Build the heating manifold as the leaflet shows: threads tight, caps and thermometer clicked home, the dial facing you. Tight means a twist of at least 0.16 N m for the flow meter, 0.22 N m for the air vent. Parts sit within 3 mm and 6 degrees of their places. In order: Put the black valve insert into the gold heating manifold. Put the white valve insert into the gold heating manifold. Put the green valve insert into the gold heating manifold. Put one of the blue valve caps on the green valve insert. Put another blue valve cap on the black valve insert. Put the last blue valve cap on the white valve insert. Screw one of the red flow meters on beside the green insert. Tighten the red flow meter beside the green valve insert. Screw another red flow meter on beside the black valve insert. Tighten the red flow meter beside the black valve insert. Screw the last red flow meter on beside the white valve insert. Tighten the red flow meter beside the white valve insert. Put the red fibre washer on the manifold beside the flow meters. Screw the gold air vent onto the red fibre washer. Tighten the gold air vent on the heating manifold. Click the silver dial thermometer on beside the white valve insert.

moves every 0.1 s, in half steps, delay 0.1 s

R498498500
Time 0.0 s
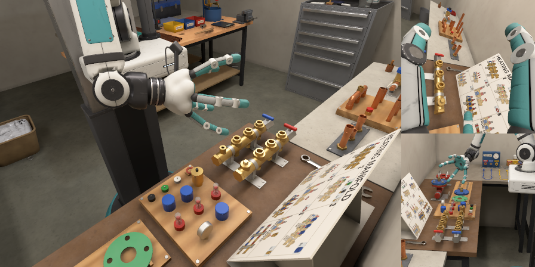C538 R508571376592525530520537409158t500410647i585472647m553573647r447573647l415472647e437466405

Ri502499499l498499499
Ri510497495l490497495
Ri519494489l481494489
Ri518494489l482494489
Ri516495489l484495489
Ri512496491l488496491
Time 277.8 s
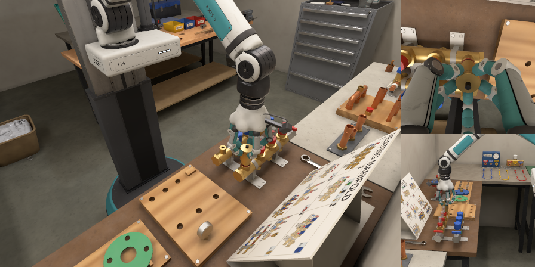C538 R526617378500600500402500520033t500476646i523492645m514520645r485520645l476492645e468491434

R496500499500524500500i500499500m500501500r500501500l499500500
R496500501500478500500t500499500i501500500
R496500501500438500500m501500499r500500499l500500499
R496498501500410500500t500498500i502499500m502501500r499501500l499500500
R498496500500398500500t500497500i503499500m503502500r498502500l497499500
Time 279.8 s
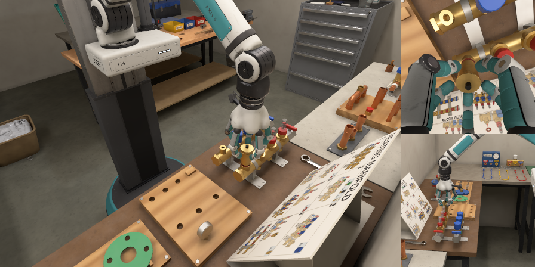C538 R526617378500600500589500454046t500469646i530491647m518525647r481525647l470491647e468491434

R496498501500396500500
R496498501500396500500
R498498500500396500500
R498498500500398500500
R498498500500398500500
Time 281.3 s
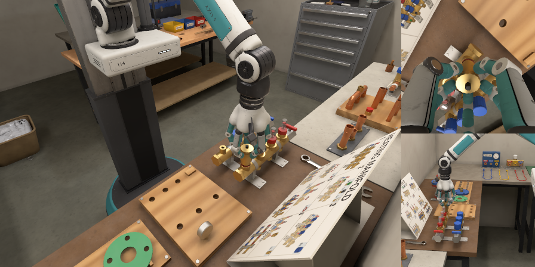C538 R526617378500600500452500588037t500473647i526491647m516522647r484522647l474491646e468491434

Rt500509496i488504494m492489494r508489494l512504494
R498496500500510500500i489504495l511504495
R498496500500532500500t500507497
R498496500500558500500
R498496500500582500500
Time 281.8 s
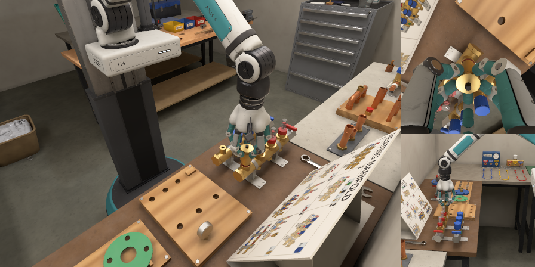C538 R526617378500600500462500593034t500475645i523492645m515520646r485520646l476493645e468491434

R498496498500598500500t500508497r507489494l511503495
R498496498500602498500t500509496i487505493m491488493r508488493l513503494
R498496500500604498500t500511495i485506492m490486492r510486492l515504493
R498496500500604500500
R498496500500604500500m489486491
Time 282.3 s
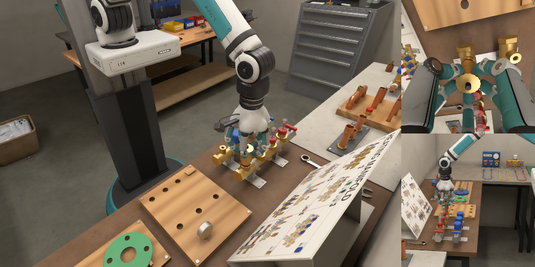C538 R526617378500600500548500588033t500475646i523492645m515520646r486520646l477492645e468491434

R496496501500604500500
R496496499500604500500
R498496498500602500500
R498496500500602500500
R498496500500604498500
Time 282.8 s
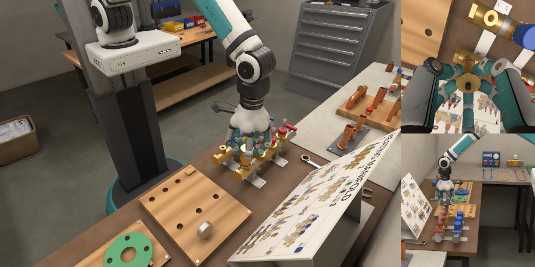C538 R526617378500600500600500509033t500475646i523492645m515520646r486520646l477492645e468492434

R498496500500604498500
R496496499500604500500
R498496498500604500500
R498496500500604500500
R496496501500602500500
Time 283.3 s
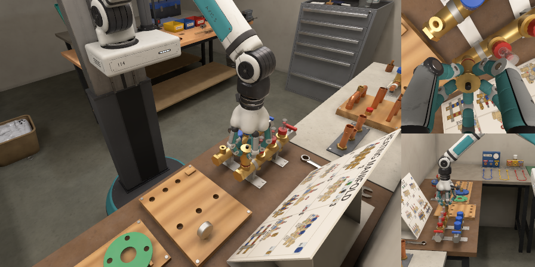C538 R526617378500600500563500422033t500475646i523492645m514520646r486520646l477492645e468492434

R496496501500602498500i485507492r509486492
R498496500500604498500
R498496500500604500500
R498496498500604500500
R496496501500604500500
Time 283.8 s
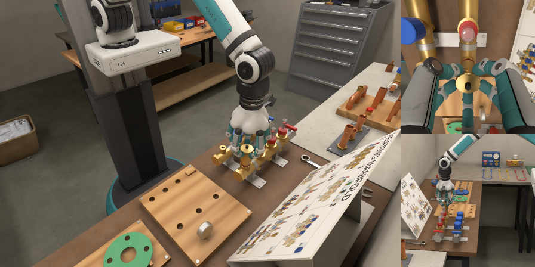C538 R526617378500600500471500404033t500475646i523492645m514520646r485520646l477492646e468492434

R496496501500602500500
R498496500500602500500
R498496500500604500500
R496496501500604500500
R496496501498604500500
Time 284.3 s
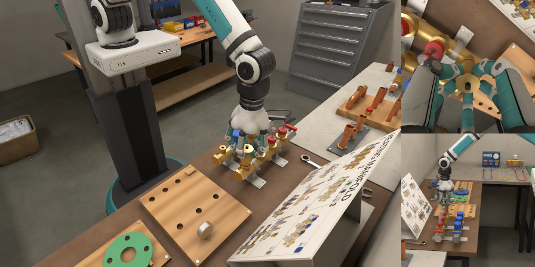C538 R526617378500600501404500470033t500475646i523492645m514520646r485520646l477492646e468492434

R498496500498598500500t500508497i490505495m493490495r507490495l511504495
R498496500500580500500t500502499i497502499m498497499r502497499l503501499
R498496500500554500500t500499500i501500500m500501500r499500500l499500500
R496498501500506500500
R496498501500460500500t500499499m500500499r500500499
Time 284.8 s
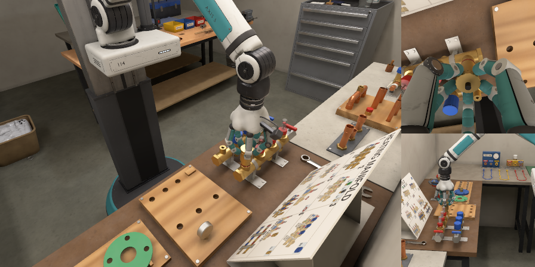C538 R526617378500600500412500547036t500474646i524492646m515521646r485521647l475492646e468492434

R498498500500426500500i501500499m500500499r500501499l499500499
R498498500500404500500t500497500i503498500m502502500r499503500l497499500
R496498501500398500500i503498500m503502500r499503500l497499500
R496498501500398498500i502499500m502502500r499502500l498499500
R496498501500396500500t500498500i502500500r499502500l498499500
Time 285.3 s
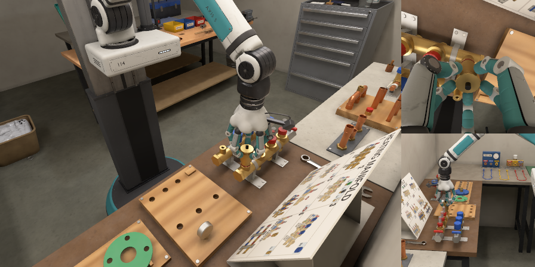C538 R526617378500600500402500481041t500471646i527491646m516523646r483523646l473491646e468492434

R498498498500396500500t500498501i502500501m501501501
R498498500502396500500
R496498501500398500500l499500501
R496498501500398500500m501501500
R498498500500396500500
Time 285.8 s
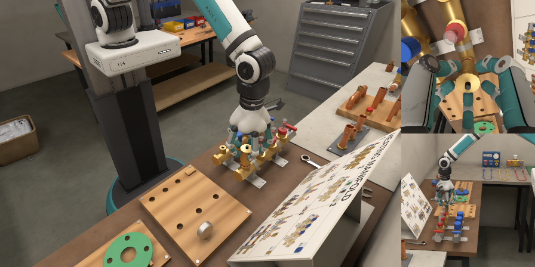C538 R526617378500600500461500408046t500469647i530491646m518525647r482525646l471490646e468492434

R498498500500396500500
R498498500500398500500
R498498500500398500500
R496498501500396500500
R496498501500396500500
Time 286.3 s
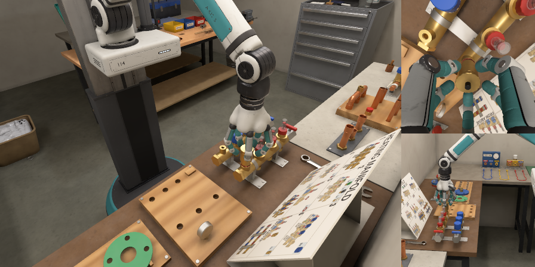C538 R526617378500600500555500416046t500469647i530490646m519526647r482525646l470490647e468492434

R498498500500398500500
R498498500500398500500
R496498501500396500500
R496496501500396500500
R498496500500396500500
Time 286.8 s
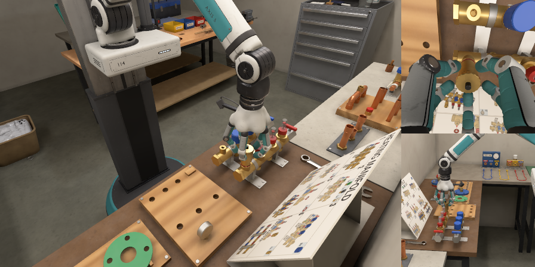C538 R526618378500600500600500499046t500469647i530490646m519526647r482525646l470490647e468492434

R498498500500398500500
R498498500500398500500
R496498501500396500500
R496498501500396500500
R498498500500398500500
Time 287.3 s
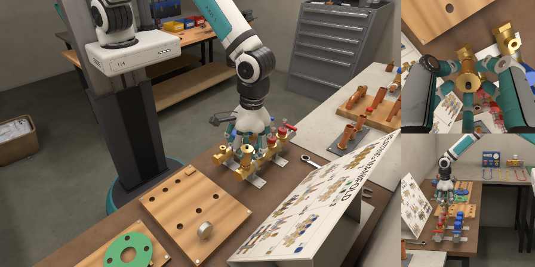C538 R526617378500600500557500582046t500469647i530490646m519526647r482525646l470490647e468492434

R498498500500398500500
R496498501500398500500t500501500i499500500m499499500l501501500
R496498501500412500500t500505500i496501500m497496500r502497500l505502500
R498498498500434498500t500505500i495501500
R498498500500462498500t500505500i495501500m497496500r502497500l505502500
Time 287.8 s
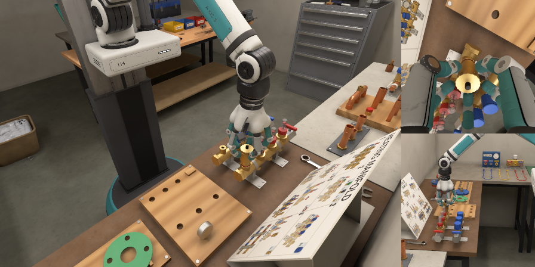C538 R526617378500600500468500595044t500470647i529491647m518525647r482524646l471491647e468492434

Ri496501500m498497500r502497500
R496498501500498500500t500504498i496502498m497496498r503497498l505502497
Rt500507496i491503495m494492495r506492496l511503495
R498498500500502500500t500509496i489504494m493490494r507491495l513504494
R498496500500520500500t500509496i488504494m493490494r507490495l514504493
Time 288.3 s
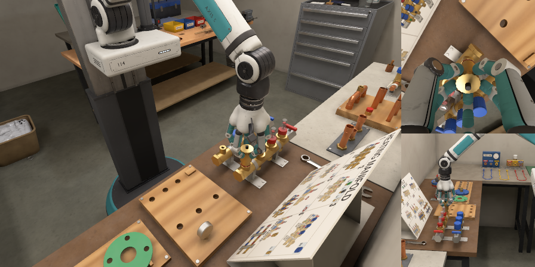C538 R526618378500600500452500588035t500475646i524492646m515521646r485521646l476492646e468492434

R498496500500542500500t500510495i487504493m491488493r508488493l515505492
R496496501500568500500t500511495i486505493l516505492
R496496501500590500500r508487493l516505492
R498496500500600500500i485505493m490487492
R498496500500604500500l517505492
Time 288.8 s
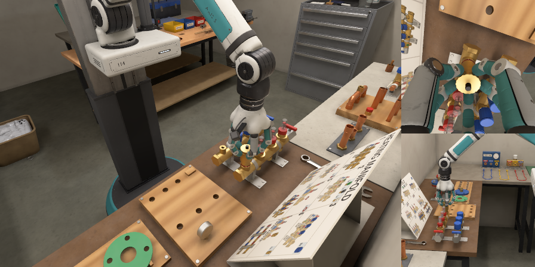C538 R526618378500600500499500600033t500476646i523492645m515520646r486521645l476493646e468492434

R498496500500604500500
R498496500500602500500
R498496500500604500500
R498496500500604498500
R498496500500604498500
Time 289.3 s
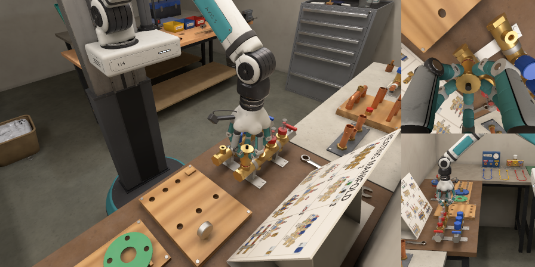C538 R526618378500600500582500557033t500476646i523492646m515520646r486521645l477493646e468492434

R498496500500604500500
R498496500500602500500i486506492m489488492r506487493
R498496500500602500500
R498496498500604500500
R498496498500604500500
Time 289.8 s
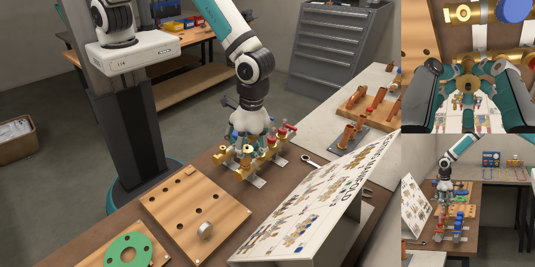C538 R526618378500600500593500464033t500476646i523492645m515520646r485520645l477492646e468492434

R498494498500604500500
R498494498500604500500
R498496498500604498500
R496496499500602498500
R496494499500602500500
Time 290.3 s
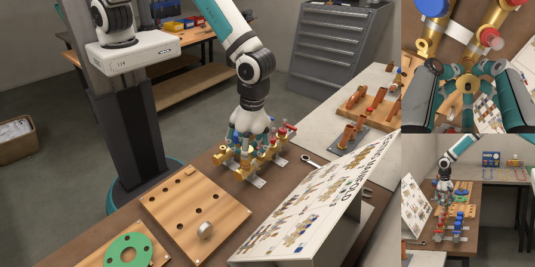C538 R526618378500600500521500402033t500476646i523492645m514520645r485520645l476492646e468492434

R496496499500604500500
R496496501500604500500
R496494501500604500500
R496496501500604500500
R496496501500604500500
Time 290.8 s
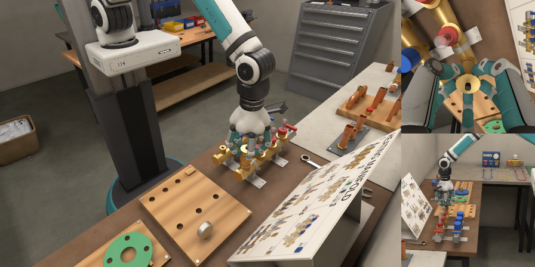C538 R526618378500600500431500428033t500476646i523492645m514520646r485520645l476492646e468492434

R496494501500602500500t500512494i486505493m490489493l517506491
R496496501500602500500
R496496501500604500500
R496494501500594500500t500506497i493502497m495494497r504493497l509503496
R496494501500572500500t500499500i500500501m500499500r500499500l501500500
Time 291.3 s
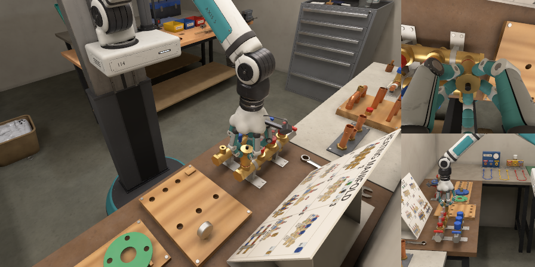C538 R526618378500600500401500517033t500476646i523492645m514520646r485520645l476492646e468492434

Ri501500500m501500500r500501500l499500500
R498496500500486500500m500501500
R498498500500444500500t500500499i501500499m500501499r499500499l500500499
R498498500500414500500t500499499r499501499l500500499
R496498501500400500500t500496500i503498500m502503500r498503500l497499500
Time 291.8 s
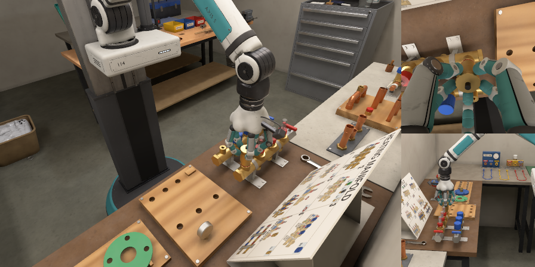C538 R526618378500600500404500529037t500474646i525492646m515522646r484522646l474491647e468492434

R496498501500396500500i503499500m502503500r498503500l496499500
R498498500500396498500m502502500r499502500
R498498500500396498500r500501501
R496498501500394500500t500499500i502500501m501501501r500501501
R496498501500394500500
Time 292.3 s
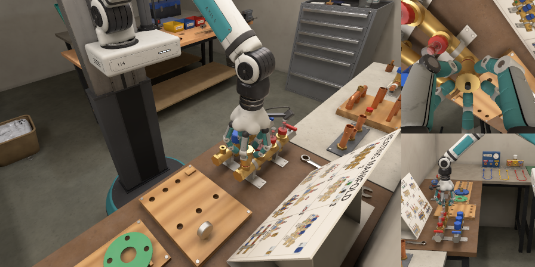C538 R526618378500600500422500437044t500470646i528491646m517524646r482524645l471490647e468492434

R498498500500396500500
R498498500500396500500
R498498500500396500500
R496498501500396500500
R496498501500396500500i501500500
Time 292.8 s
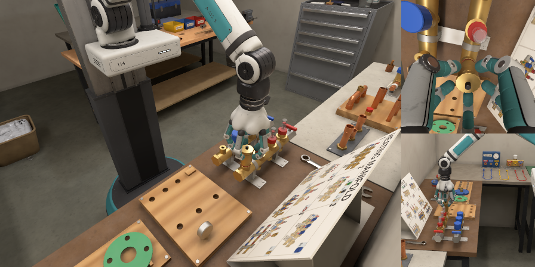C538 R526618378500600500510500401046t500469646i529491647m518525647r482525646l470490647e468492434

R498498500500396500500
R498498498500394500500
R498498500500394500500
R496498501500396500500
R496498501500396500500
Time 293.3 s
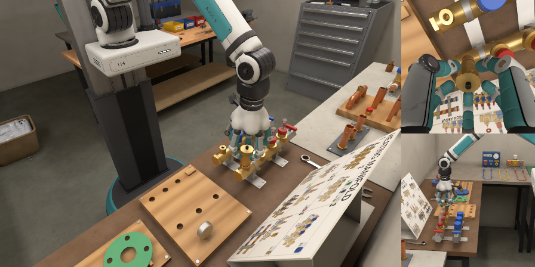C538 R526618378500600500589500454046t500469646i530490647m518525647r482525646l470490647e468492434

R498498500500396500500
R498498500500396500500
R498498500500396500500
R496498501500396500500
R496498501500396500500
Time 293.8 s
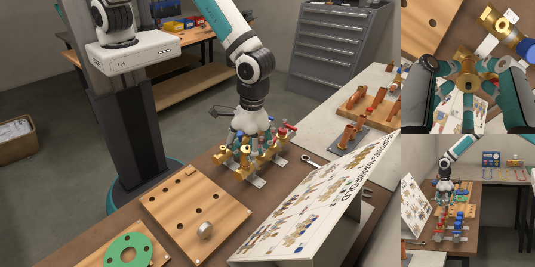C538 R526618378500600500587500549046t500469646i530490647m518525647r482525646l470490647e468492434

R498496500500396500500
R498496500500394500500
R498498500500394500500
R496498501500396500500
R496498501500402500500t500501500i498501500m499498500r501499500l502501500
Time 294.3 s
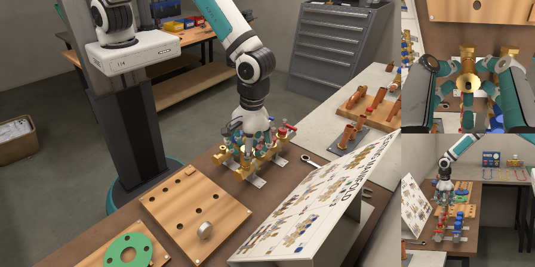C538 R526618378500600500506500600046t500469646i530490647m518525647r482525646l470490647e468492434

R496498501500420500500t500504500i495501500m497496500r502497500l505502500
R498498500500444500500m497496500
R498498500500472498500t500504500i495501500m497496500r502496500l505502500
Rt500500501i499501499m499499499r500499500l501500499
Rt500503499i494502497m496494497r503495498l506502497
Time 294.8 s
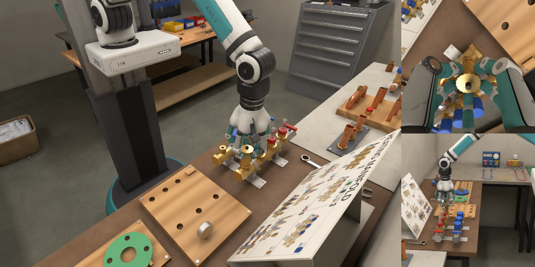C538 R526618378500600500446500584038t500473646i526491647m516522647r484522646l475492647e468492434

Rt500507496i489504494m493490494r507491495l512504494
R498498498500506500500t500511494i484505492m490485491r510487492l517506492
R498496498500526500500t500510495i484505492m489485491r510487492l517506491
R498496500500548500500i483506492m488485491r510486492l517505491
R496496501500574500500t500510495i483506491m488484490r510486491l518505490
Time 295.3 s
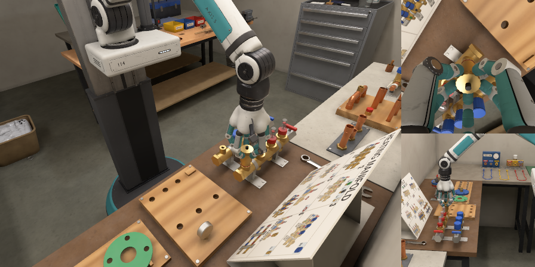C538 R526618378500600500453500588033t500476645i523492645m515520646r485520645l477493646e468492434

R498496500500592500500i483507491m487484490
R498496498500596500500t500511495r511486491l519506490
R498496498500598500500i482507490
R496496501500600498500m487484489
R496496501500598498500
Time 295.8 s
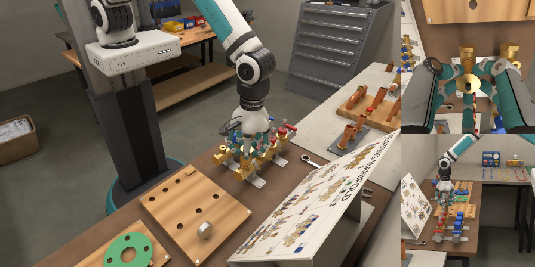C538 R526618378500600500532500595033t500476645i523492645m515520646r486520645l477493645e468492434

R498496500500598500500
R498496500500592500500
R498496500500574500500
R498496498500552500500
R498496498500526500500
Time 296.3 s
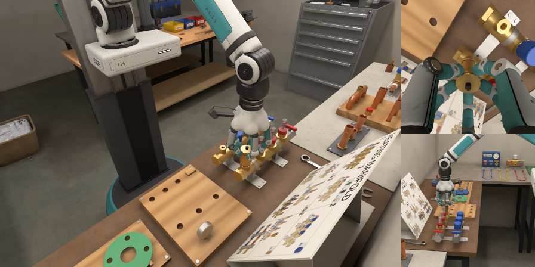C538 R526618378500600500593500538033t500476645i523492645m515520646r486520645l477493645e468492434

hold
hold
R498496500500512498500t500512494i479509488m485482487r511483489l521506488
R498496500500526498500t500514493i478510486m483480485r512481487l523506486
R498496500500532500500i477510486r513481487l524507486
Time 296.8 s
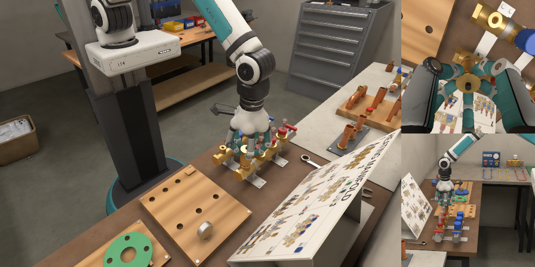C538 R526618378500600500597500523033t500476645i523492645m515520646r486520645l477493645e468492434

R498496500500532500500
R496496499500532500500
R496496499500532500500
R498496500500532500500
R498496500500532498500
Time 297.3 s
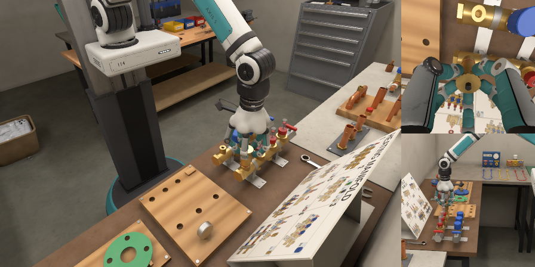C538 R526618378500600500600500494032t500476645i523491645m515520646r486520645l477493645e468492434

R498496500500532498500i478512486r511481488l524505486
R498496500500530500500
R498496500500524500500i478514486m481481485r510480488l524503486
R498496500500516500500
R498494500500512500500i479515486m480482485r508479488l525501486
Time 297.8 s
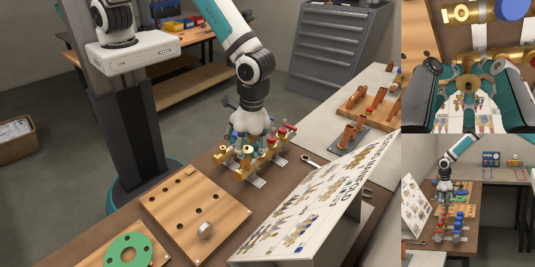C538 R526618378500600500595500468032t500476645i523490645m516518646r488521645l477495645e468492434

R498496500500512498500
R498496500500514498500
R498494500500514500500i479517486m479483485l525500486
R498496500500514500500
R498496500500514500500i479518485r507478488l526499486
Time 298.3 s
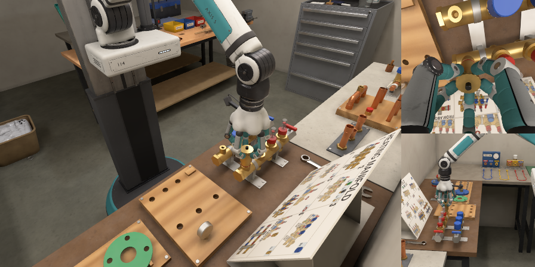C538 R526618378500600500591500459033t500475645i522490645m516518646r488521645l477495645e468492434

R496494501500514498500
R496496501500514498500m479484485r506478488l527497485
R496496499500514500500i478512486m479485485
R496496501500512500500
R496496501500510500500
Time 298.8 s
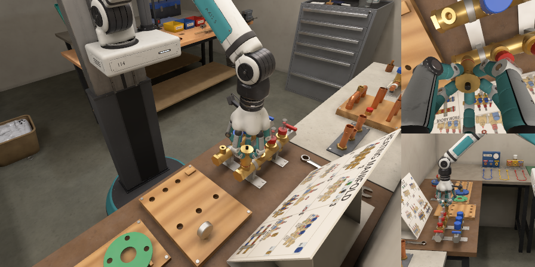C538 R526618378500600500587500450032t500475645i523494645m516518645r488520645l476495645e468492434

Rm478486486r505477488l528495485
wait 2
Rt500508497i488507494m490492494r504489495l514500494
Rt500501500i499500500m500499500r501500500l500501500
Rt500499500i501500500m501500500r500501500l499500500
Rr499500500l500499500
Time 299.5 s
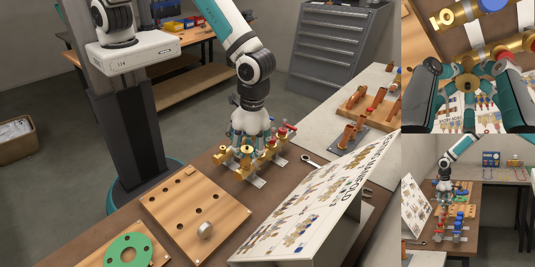C538 R526618378500600500585500448034t500474646i524493646m516518646r488522645l475496646e468492434

Rt500499499i500501499m499500499l500498499
Ri501500499m499501499r499500499
Rt500497499i502500499m500502499r498501499l498498499
Rt500498500r498501499
Ri501500500
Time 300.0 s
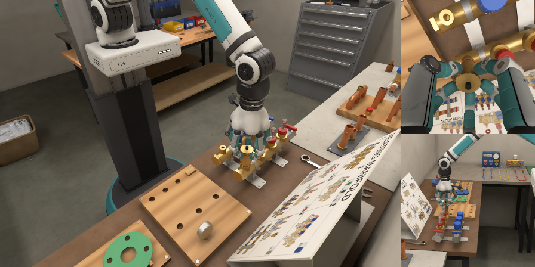C538 R526618378500600500584500447039t500471645i526492645m517521645r486523645l473494645e468492434

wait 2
Rr500500501l499500501
Rt500499501i502499501m501503501r498501501l498499501
Rr497501501l498498501
Rt500498501m501503501r497501501l499498501
R498490500t500495500i505498501m503505501r496504501l496497501
R498478500
R496460499t500497500
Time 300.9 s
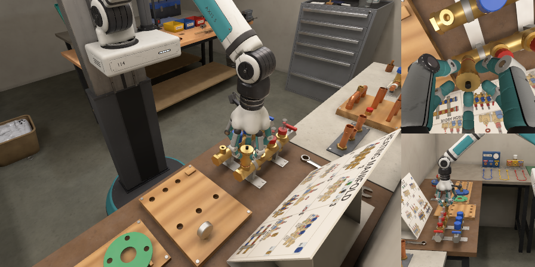C538 R526617378500600500584500446049t500467646i531491646m520526646r482526646l469490647e468492434

R493440495
R487436486495500495500i501499500m500501500
R479448476487502488500r499500500
R468472462482506483500
R459498447478508480500
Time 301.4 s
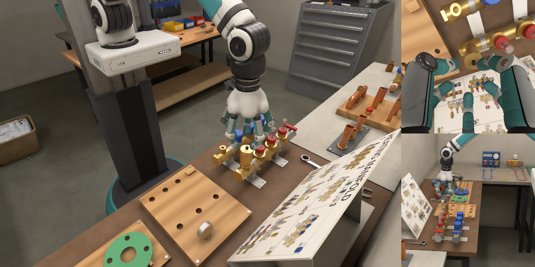C538 R523603374506600494584492446053t500465646i533489647m521528647r480528646l467489647e462483437

R455522440473510479500
R453534438473510477500
R453536438473510479500
R453538438474510483500
R455538438486510493500
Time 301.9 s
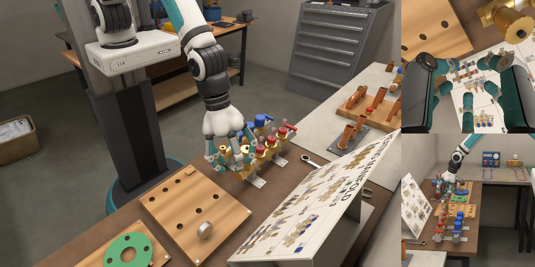C538 R512611357523593470574463444054t500465646i533489647m521528647r479528646l467489647e454480434

R454538436505510505500
R456538434519510512500
R456538434526510517500
R458536435528510519500
R461532441528510517500
